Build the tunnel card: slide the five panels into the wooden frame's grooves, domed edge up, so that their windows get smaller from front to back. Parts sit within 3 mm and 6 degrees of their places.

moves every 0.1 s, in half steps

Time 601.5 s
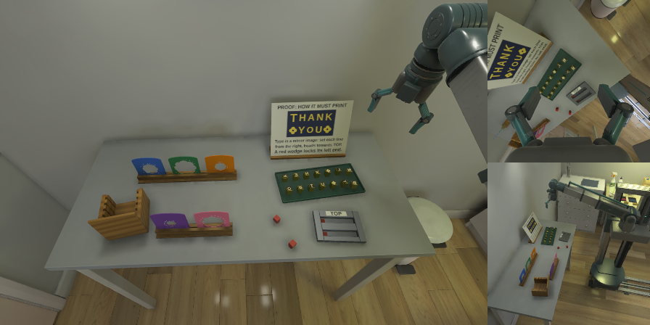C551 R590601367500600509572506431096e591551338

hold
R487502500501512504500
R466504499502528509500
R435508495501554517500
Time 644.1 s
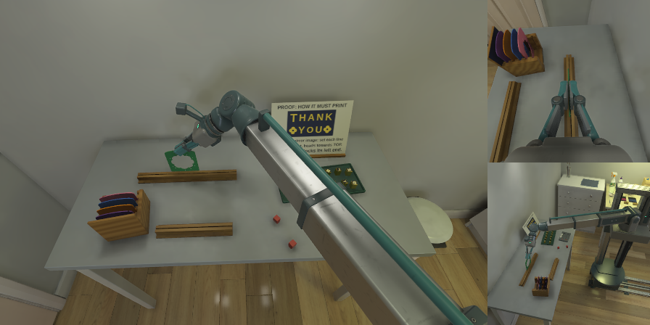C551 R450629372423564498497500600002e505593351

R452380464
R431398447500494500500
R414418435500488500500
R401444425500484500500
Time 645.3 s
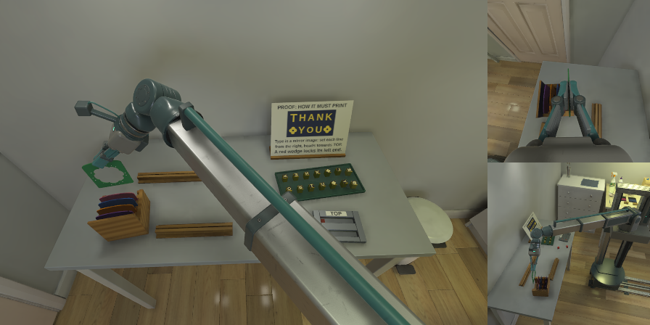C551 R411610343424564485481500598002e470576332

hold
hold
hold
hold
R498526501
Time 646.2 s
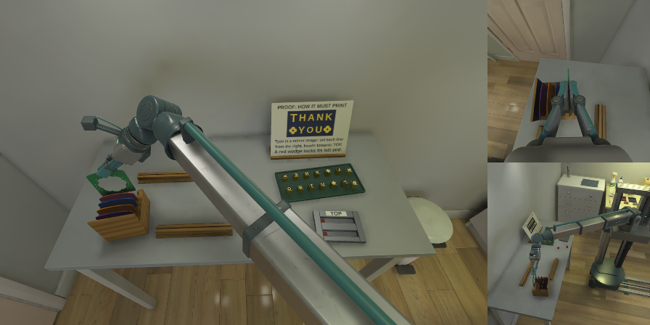C551 R410620343424563485481500598002e469584332

R500556500
R500564500
R500572500
R500572500
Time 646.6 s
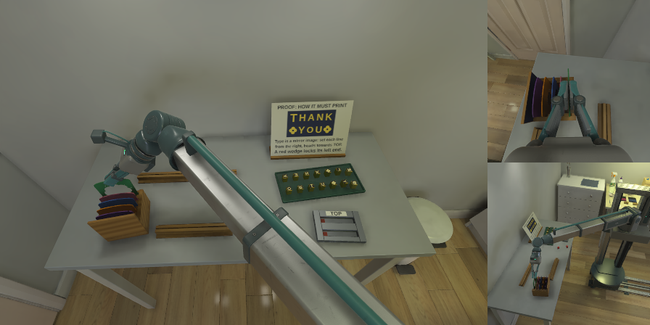C551 R410630343424563485481500598002e469593332

R500558500
R500538500
hold
R500508500
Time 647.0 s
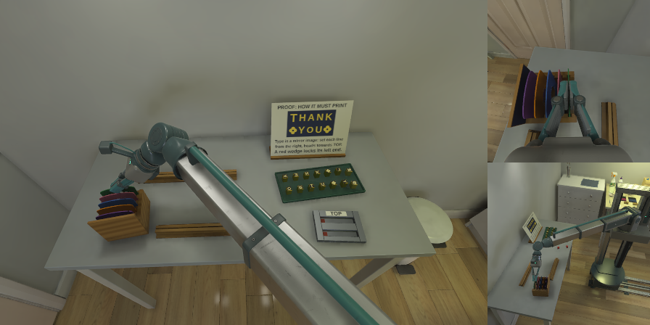C551 R410637343424563485481500598002e469600332

hold
hold
R500502500500500500510
hold
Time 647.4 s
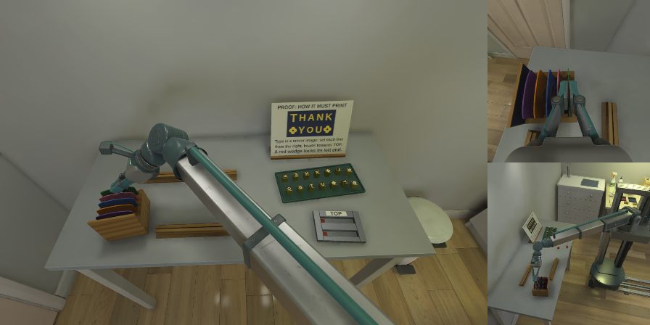C551 R410637343424563485481500598002e469600332

hold
R500500500500500500506
hold
hold
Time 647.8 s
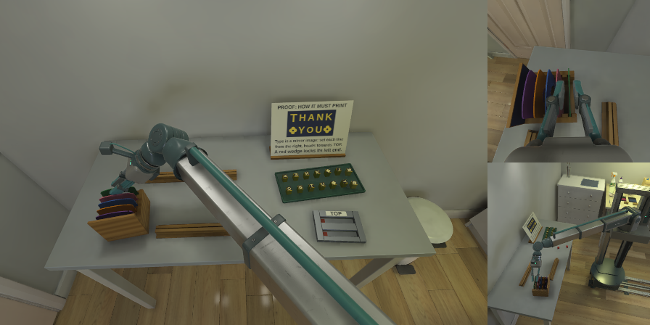C551 R410637343424563485481500598012e469600332

R500500500
hold
hold
hold
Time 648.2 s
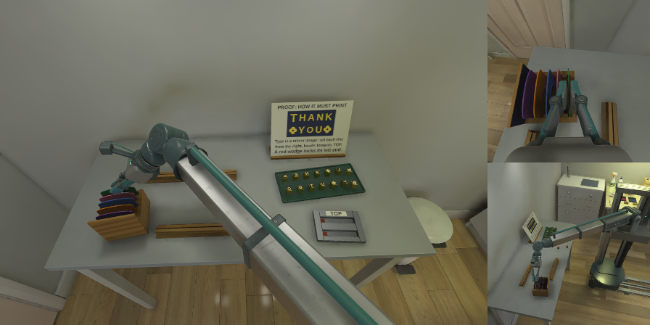C551 R410637343424563485481500598007e469600332

hold
hold
R500478500
R503454500
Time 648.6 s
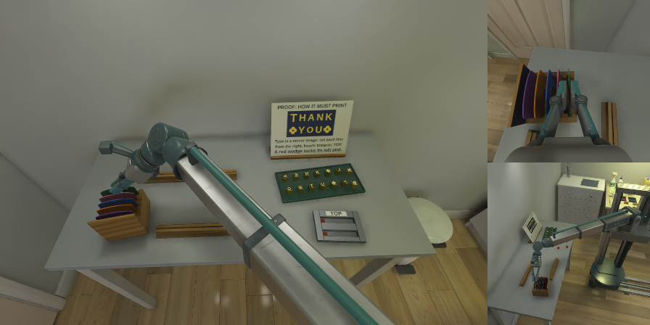C551 R410637343424563485481500598007e469600332

R518424504
R539406508
R564404513
R584408516500500500540
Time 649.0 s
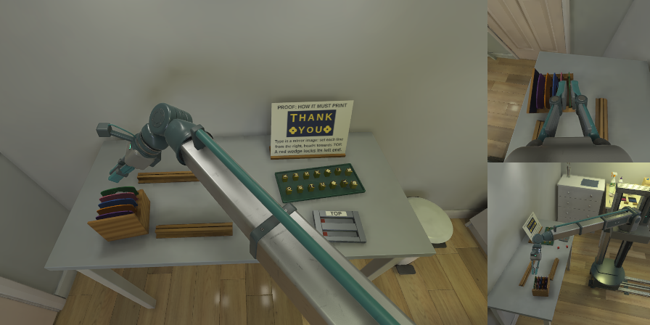C551 R417622344424564485481500598007e474588333

R590420518500500500540
R588430518500498500540
R570448514500498500540
R549464510500500500540
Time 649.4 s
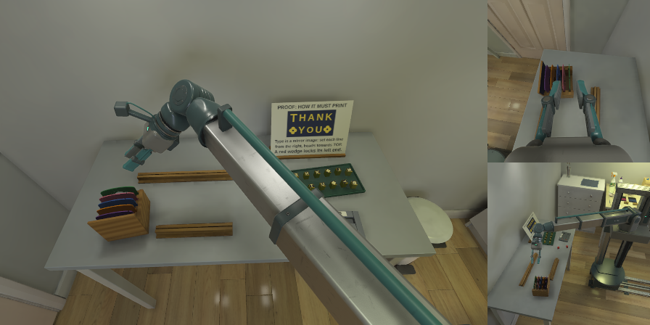C551 R429612347424564485480500598034e486578335

R527480505500500500540
R512490503500500500540
R504496499500500500540
R500498500500500500527
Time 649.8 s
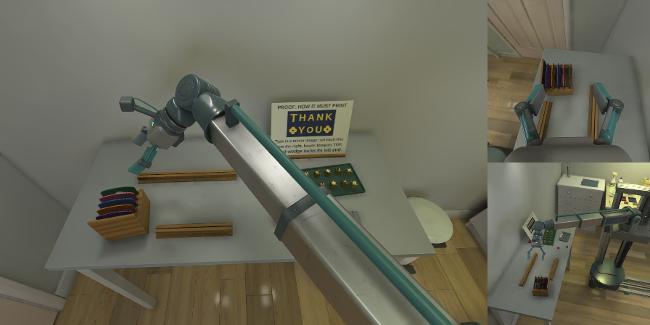C551 R432610347424564485480500598083e489576335

R500500500
hold
hold
hold
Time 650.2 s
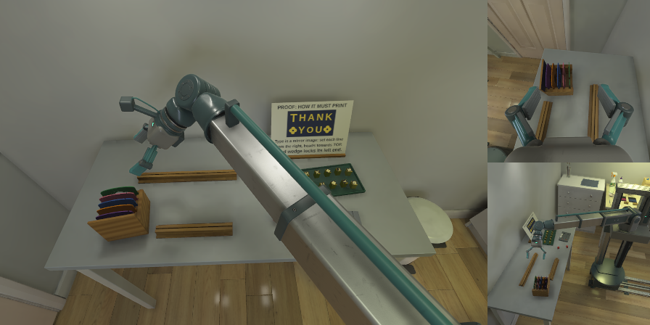C551 R432610347424564485480500598096e489576335

hold
hold
hold
hold
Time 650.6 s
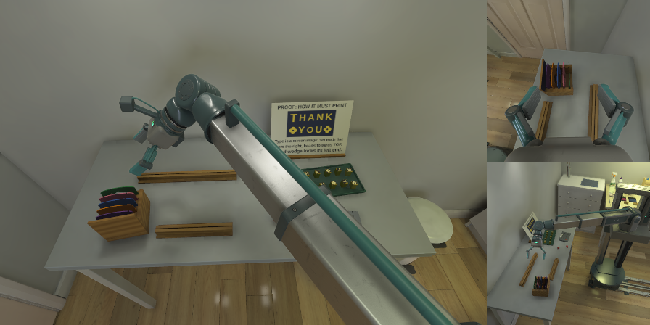C551 R432610347424564485480500598096e489576335

done
